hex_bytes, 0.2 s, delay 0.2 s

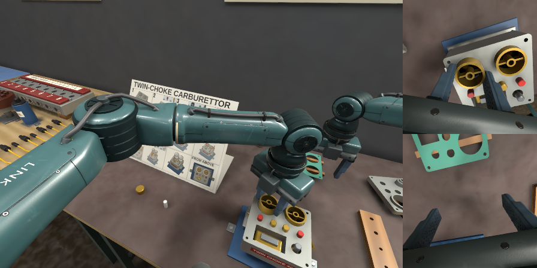R 346 410 375, -1 100 1, 91 1 -42, 96. L 161 390 249, 0 100 0, 57 0 -82, 42. Base. Head 0 37. Camera 515, 0 60 80, 100 0 0

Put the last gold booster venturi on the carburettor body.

8008008008008008002088017FF821800800800B47800800800800800
